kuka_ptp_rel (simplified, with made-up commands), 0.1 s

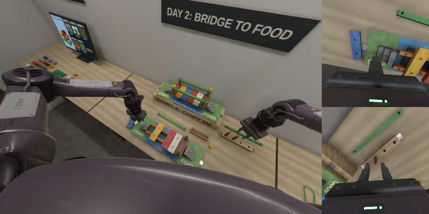R joints 92 75 -121 93 -60 -1 -11, 413 -447 114, 0 0 -100, -87 -50 0, 33. L joints 84 44 -114 102 -63 -11 -49, 428 195 101, 0 0 -100, -27 -96 0, 0. Torso joints 847. Base. Head 8 56. Camera 126 7 746, 55 8 -83, 13 -99 0

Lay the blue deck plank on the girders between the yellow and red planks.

L: PTP_REL {A1 -0.32, A2 0.57, A3 -0.30, A4 -1.21, A5 0.78, A6 0.41, A7 -1.71}
L: GRIP(40.0)
